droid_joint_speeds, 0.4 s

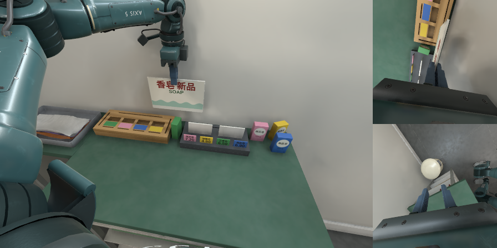R joints 85 57 -70 115 -99 102 147, 445 -263 184, 20 -8 -98, -98 3 -20, 32. L joints 119 46 -117 74 -73 88 134, 550 347 224, 7 4 -100, 94 34 8, 3. Torso joints 346. Base. Head 30 40. Camera 103 42 483, 66 38 -64, 50 -87 0

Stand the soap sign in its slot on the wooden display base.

[0.00, 0.00, 0.00, 0.00, 0.00, 0.00, 0.00, 0.71, 0.07, 0.31, -0.02, 0.04, -0.11, 0.07, -0.25, 0.97, 0.000, 0.000, 0.000, 0.000, 0.00, 0.00]
